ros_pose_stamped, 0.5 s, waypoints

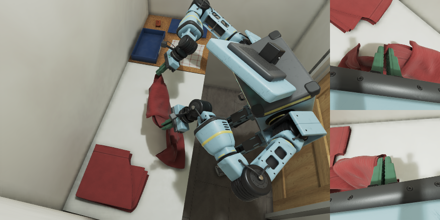R 541 -217 253, 70 5 -72, -7 -99 -14, 3. L 569 89 232, 65 -14 -75, -6 -99 13, 8. Base. Camera 652 503 1059, -10 -51 -85, -98 19 0
right_pose: {position: {x: 0.5408, y: -0.2169, z: 0.2533}, orientation: {x: -0.924, y: 0.060, z: -0.374, w: 0.049}}
right_gripper: {position: 0.0032}
left_pose: {position: {x: 0.5687, y: 0.0887, z: 0.2317}, orientation: {x: 0.934, y: -0.008, z: 0.349, w: 0.071}}
left_gripper: {position: 0.0079}
base: {forward: 0.0000, left: 0.0000, turn_left: 0.000}

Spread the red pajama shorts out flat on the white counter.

right_pose: {position: {x: 0.5462, y: -0.2009, z: 0.2742}, orientation: {x: -0.916, y: 0.041, z: -0.394, w: 0.069}}
right_gripper: {position: 0.0012}
left_pose: {position: {x: 0.5555, y: 0.1170, z: 0.2665}, orientation: {x: 0.920, y: 0.017, z: 0.383, w: 0.077}}
left_gripper: {position: 0.0060}
base: {forward: -0.0001, left: 0.0000, turn_left: 0.000}
